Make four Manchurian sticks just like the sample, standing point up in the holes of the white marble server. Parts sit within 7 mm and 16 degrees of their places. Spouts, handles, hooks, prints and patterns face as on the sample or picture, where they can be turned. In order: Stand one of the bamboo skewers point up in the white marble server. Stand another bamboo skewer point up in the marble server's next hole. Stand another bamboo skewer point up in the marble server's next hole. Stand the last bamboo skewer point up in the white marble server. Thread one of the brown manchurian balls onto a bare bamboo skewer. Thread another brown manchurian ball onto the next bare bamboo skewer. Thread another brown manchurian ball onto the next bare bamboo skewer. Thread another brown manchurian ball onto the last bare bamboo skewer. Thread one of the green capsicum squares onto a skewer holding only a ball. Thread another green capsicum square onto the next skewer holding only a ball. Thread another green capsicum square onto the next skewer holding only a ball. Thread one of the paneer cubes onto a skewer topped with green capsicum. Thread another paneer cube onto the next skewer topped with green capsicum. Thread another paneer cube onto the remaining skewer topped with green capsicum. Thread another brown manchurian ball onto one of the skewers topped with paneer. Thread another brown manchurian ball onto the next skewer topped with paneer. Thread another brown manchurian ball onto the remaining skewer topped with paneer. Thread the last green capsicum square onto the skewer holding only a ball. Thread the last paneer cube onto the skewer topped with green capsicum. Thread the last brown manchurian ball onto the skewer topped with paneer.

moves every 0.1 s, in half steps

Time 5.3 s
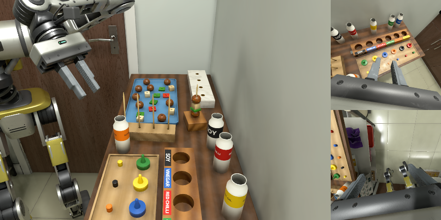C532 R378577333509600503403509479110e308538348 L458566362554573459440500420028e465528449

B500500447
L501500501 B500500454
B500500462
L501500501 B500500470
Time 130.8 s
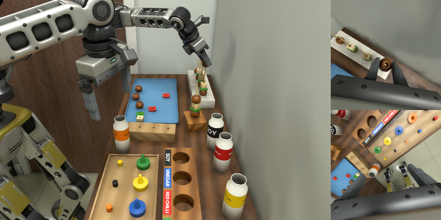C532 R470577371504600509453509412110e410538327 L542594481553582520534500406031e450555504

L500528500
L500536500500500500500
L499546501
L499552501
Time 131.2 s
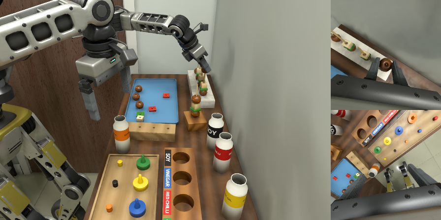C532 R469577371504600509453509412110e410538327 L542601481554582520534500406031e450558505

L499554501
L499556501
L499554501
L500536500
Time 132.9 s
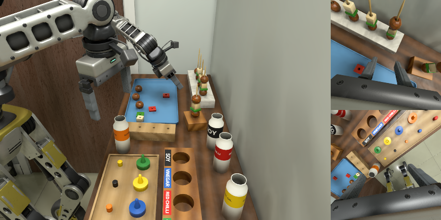C532 R470576371503600509453509412110e410538327 L512616474556581514525500403045e439562524

L398530482500512503500
L399528483501512501500
L399528483500512500500e475502526
L402528483500510500500e478506520
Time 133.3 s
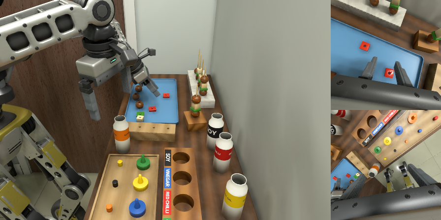C532 R470576371503600509453509412110e410538327 L490622470557582509516500401045e432564531

L415524484499508501500e483512514
L432520487500508503500e490510507
L462510494
L489504497500502500500
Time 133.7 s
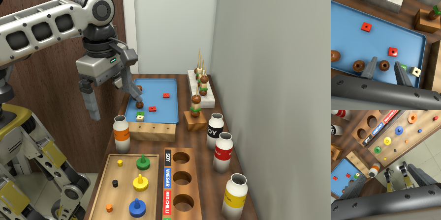C532 R470576371504600509453509412110e410538327 L475626467557582506511500401045e430566533

hold
L500500500
L500502500
L500518500
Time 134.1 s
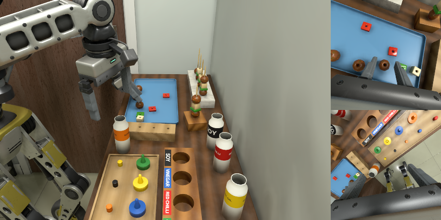C532 R470577371504600509453509412110e410538327 L475626467557582506510500401045e430566533

L503534500
L503538500
L500532500
L499524499
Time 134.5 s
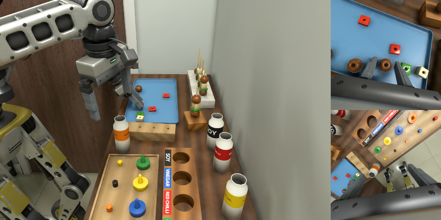C532 R470577371504600509453509412110e410538327 L475634467557582506510500401045e431569532

L500518500
L500510500
hold
hold
hold
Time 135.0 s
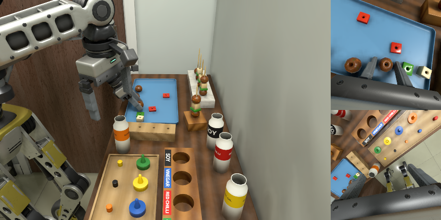C532 R470577371504600509453509412110e410538327 L475636467557582506510500401045e431570532

L500500500500500500484
hold
hold
L500500500500500500495
L500486500
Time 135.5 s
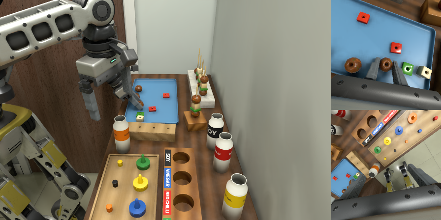C532 R470577371504600509453509412110e410538327 L475636467557582506510500401031e431570532

L500462500
L510438507
L529422517
L549422528e483468517
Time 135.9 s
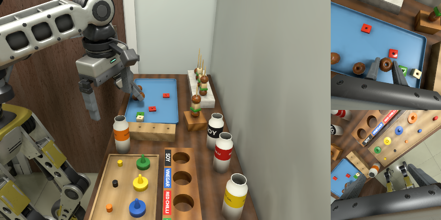C532 R470577371504600509453509412110e410538327 L478624469557582506510500401031e429566534

L564430537e482472513
L573440543e485480510
L578448546
L581450545
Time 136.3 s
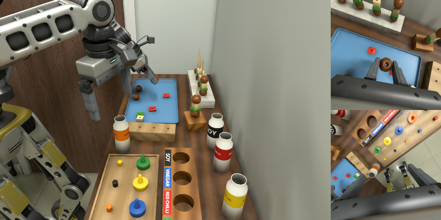C532 R470577371503600509453509412110e410538327 L493610478557582506510500401031e426561537

L581452545
L581452545
L581452545
L581452545
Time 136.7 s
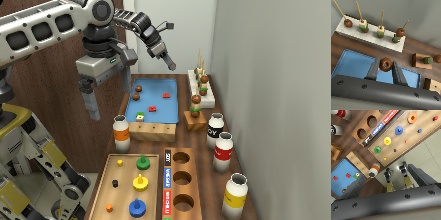C532 R470576371504600509453509412110e410538327 L511599488557582506510500401031e428559535

L580452547
L573456543
L563462536
L543474525e517482480
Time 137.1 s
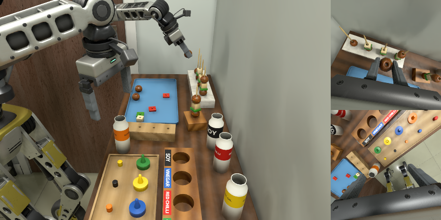C532 R470577371504600509453509412110e410538327 L527590497557582505510499401031e434556529

L519488510e506488491
hold
hold
hold
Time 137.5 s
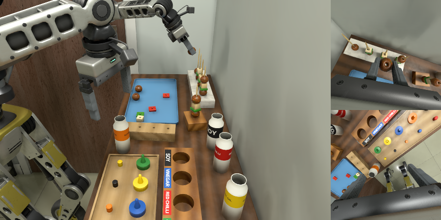C532 R470576371504600509453509412110e410538327 L530588498557582506510500401031e435554528

L533502504
L564504506
L564516503
L545528502
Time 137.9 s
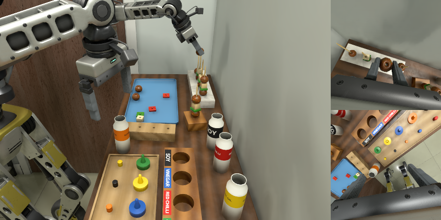C532 R470577371503600509453509412110e410538327 L540590499557582506510500401031e441555520

L523532502
L507530501
L500528500
L499526501
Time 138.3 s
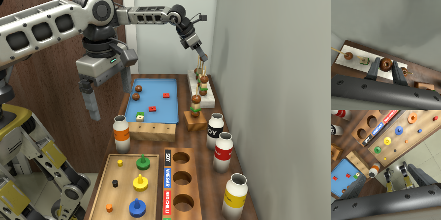C532 R470576371504600509453509412110e410538327 L543596499557582506510500401031e443557518

L499536501
L500548503
L500554503
L499556501
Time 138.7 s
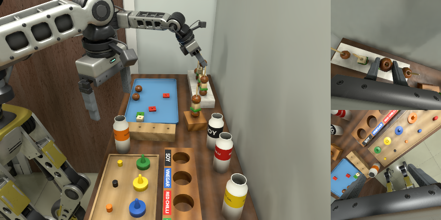C532 R469576371504600509453509412110e410538327 L543604499558581506510500401031e443560519

L499558501
L499556501
L499538501
L499518501
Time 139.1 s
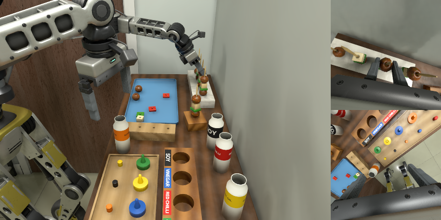C532 R469577371504600509453509412110e410538327 L542613499558581506510500401031e443564519

hold
hold
L499506501500500503514
L496502501
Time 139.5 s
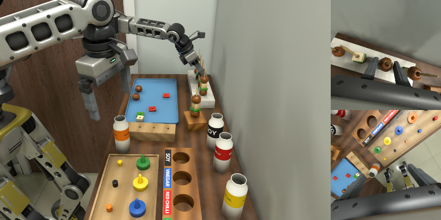C532 R470577371504600509453509412110e410538327 L542613499557582505510500401045e442564519

L482500499
L459494496500498500500
L436496494500492500500
L419498491500486500500
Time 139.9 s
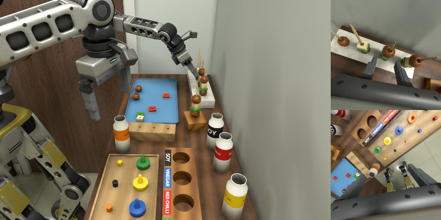C532 R470576371503600509453509412110e410538327 L532612498557582508514500401045e438563526

L409504487500484500500
L404508484500482500500e458492537
L402514483500482503500
L404518482500482503500
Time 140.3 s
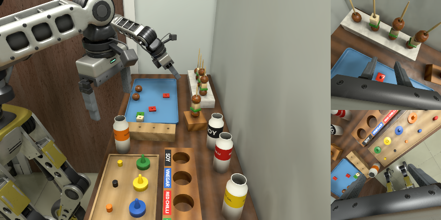C532 R470577371503600509453509412110e410538327 L511614495555582515527500404045e429562534

L406524482500482500500
L408526480500482500500
L408526477500488503500
L406528476500494503500
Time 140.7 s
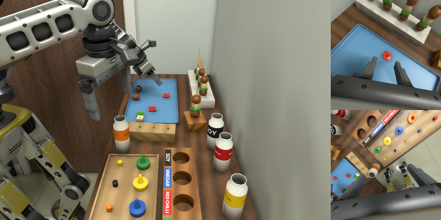C532 R470577371503600509453509412110e410538327 L490620490554582521537500407045e423564538

L408528477
L412526479
L423524481
L439520485
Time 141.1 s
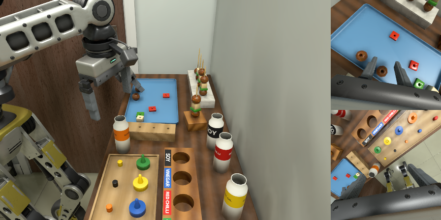C532 R470577371503600509453509412110e410538327 L472625486553582521537500407045e420566541

L466510492
L489502497
hold
hold
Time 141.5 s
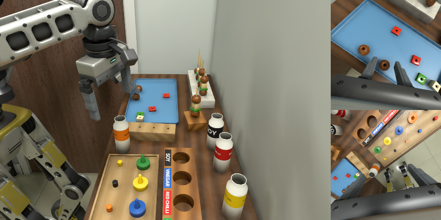C532 R470577371503600509453509412110e410538327 L469626485553582521537500407045e419566541

L501520501
L501536499e511500494
L501540499e511506491
L500532500e507506496
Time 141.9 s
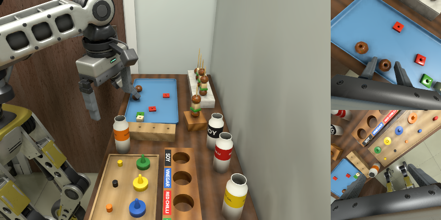C532 R470577371504600509453509412110e410538327 L470633485553582521537500407045e421567540

L499526501
L500516500
L499510499
hold
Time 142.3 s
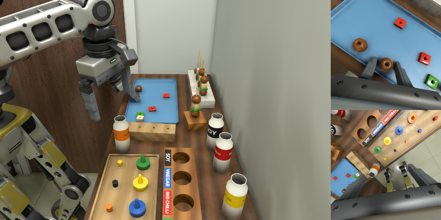C532 R470577371503600509453509412110e410538327 L469636485553582521537500407045e422568539

hold
hold
L501500501500500500484
hold
hold
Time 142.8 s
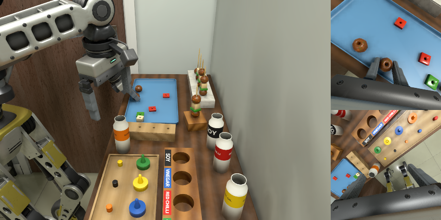C532 R470577371504600509453509412110e410538327 L470636485553582521537500407032e422568539

hold
L500486500
L500464500500500500496
L509444503
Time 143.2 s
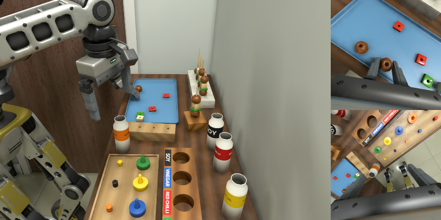C532 R470577371504600509453509412110e410538327 L470631485553582521537500407031e421567540

L523430511
L541428521
L558436529
L571444533
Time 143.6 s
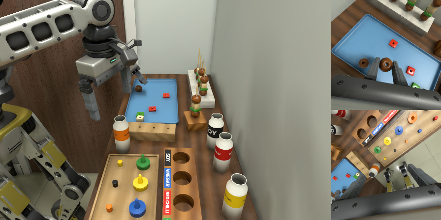C532 R470577371504600509453509412110e410538327 L480616490553582521537500407031e418564542

L577450536501502499500
L578454537
L580458538499502499500
L580458538
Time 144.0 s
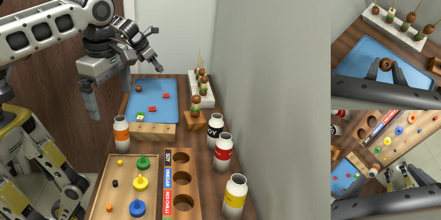C532 R470577371504600509453509412110e410538327 L497606498553582520536500407031e419562541

L580458538
L578458537501502499500e528482480
L578458537
L580456538
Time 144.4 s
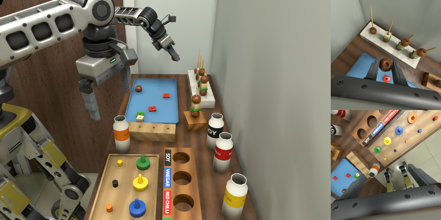C532 R470576371504600509453509412110e410538327 L515597507553582520535500406031e425559537

L578458537
L570462534
L560468530501502499500
L541478521
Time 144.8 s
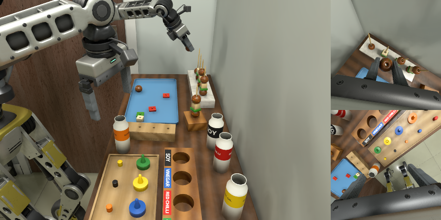C532 R470577371504600509453509412110e410538327 L529589514554582519534500406031e433556530

L517490508
L504498501
hold
hold
hold
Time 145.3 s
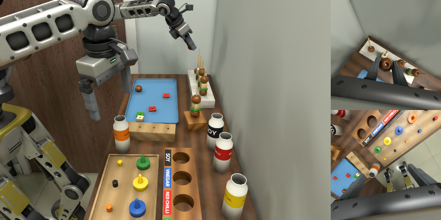C532 R470577371504600509453509412110e410538327 L531589514554582520534500406031e434556529

L530500509
L560502519
L560518516
L540528511
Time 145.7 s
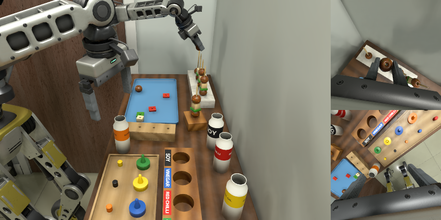C532 R470577371503600509453509412110e410538327 L541591517554582520534500406031e441556521

L520530505
L507528501
L501528501
L499528501
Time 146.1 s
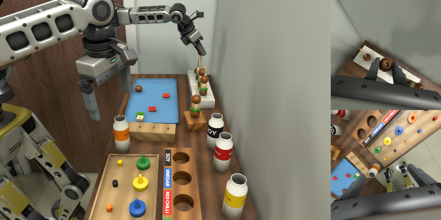C532 R469576371504600509453509412110e410538327 L543597518555582520534500406031e442558520

L497536503
L499546504
L499552504
L499556504
